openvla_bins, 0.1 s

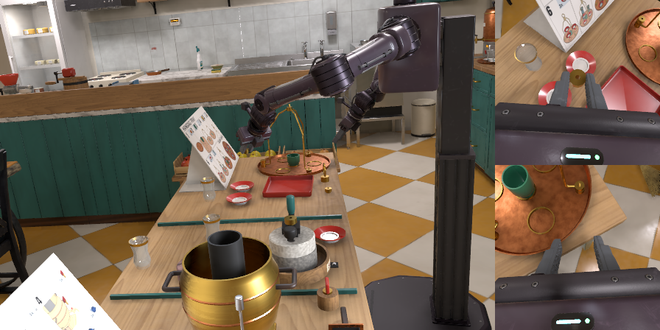R 391 -115 2064, -44 71 55, 51 -31 80, 46. L -3 -58 1704, -26 51 82, 88 -23 42, 22. Base. Camera 651, -10 -95 -30

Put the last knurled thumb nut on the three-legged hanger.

127 135 110 126 112 124 106 128 128 128 128 128 128 31 128 128 128
